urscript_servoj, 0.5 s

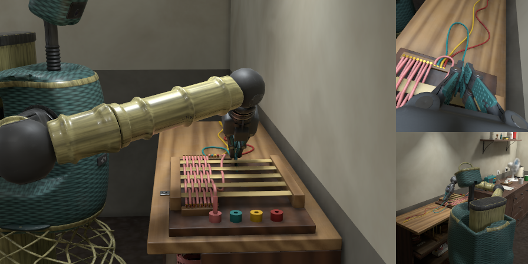R joints 110 54 85 105 -42 -77 -61, 657 -136 68, -22 60 -77, 94 35 0, 4. Torso joints 365. Base. Camera 925 -1334 432, -28 92 -26, 96 29 0
servoj([1.9222, 0.9471, 1.4768, 1.8367, -0.7257, -1.3423, -1.0656])
rq_move(245)
set_torso([0.365])
set_base([0.000, 0.000, 0.0000])

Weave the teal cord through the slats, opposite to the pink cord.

servoj([1.9600, 0.9187, 1.4521, 1.8493, -0.8432, -1.4012, -1.0086])
rq_move(250)
set_torso([0.367])
set_base([0.000, 0.000, 0.0001])
